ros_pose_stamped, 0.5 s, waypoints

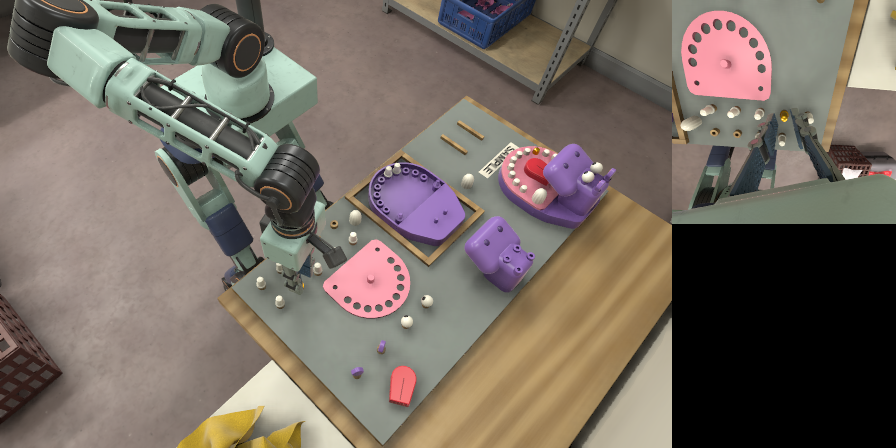R 423 -186 73, 0 0 -100, 34 -94 0, 26. Base. Camera 741 -418 865, -38 38 -85, 70 71 0
pose: {position: {x: 0.4229, y: -0.1857, z: 0.0729}, orientation: {x: -0.985, y: -0.172, z: -0.002, w: 0.000}}
gripper: {position: 0.0256}
base: {forward: 0.0000, left: 0.0000, turn_left: 0.000}

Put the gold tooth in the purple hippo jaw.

pose: {position: {x: 0.4203, y: -0.1855, z: 0.0553}, orientation: {x: -0.985, y: -0.172, z: -0.002, w: 0.000}}
base: {forward: -0.0001, left: -0.0001, turn_left: 0.000}
